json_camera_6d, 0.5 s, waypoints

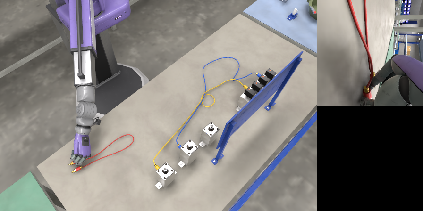R -357 238 1095, -62 67 41, 50 73 -46, 0, tips 13 35 123, 16 64 122, 6 36 87, -9 32 78, -18 32 70. Base. Camera 1053, -4 -52 -85
{"arm": {"position": [-0.357, 0.238, 1.095], "rotation": [0.609, 0.080, 0.789, 0.499, 0.735, -0.459], "gripper": 0.000, "thumb": [0.013, 0.035, 0.123], "index": [0.016, 0.064, 0.122], "middle": [0.006, 0.036, 0.087], "ring": [-0.009, 0.032, 0.078], "little": [-0.018, 0.032, 0.070]}, "base": [0.000, 0.000, 0.000]}

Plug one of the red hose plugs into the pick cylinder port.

{"arm": {"position": [-0.357, 0.239, 1.095], "rotation": [0.613, 0.083, 0.786, 0.492, 0.738, -0.462], "gripper": 0.000, "thumb": [0.018, 0.058, 0.112], "index": [0.020, 0.040, 0.115], "middle": [0.006, 0.034, 0.083], "ring": [-0.009, 0.031, 0.074], "little": [-0.017, 0.031, 0.066]}, "base": [0.000, 0.000, 0.000]}
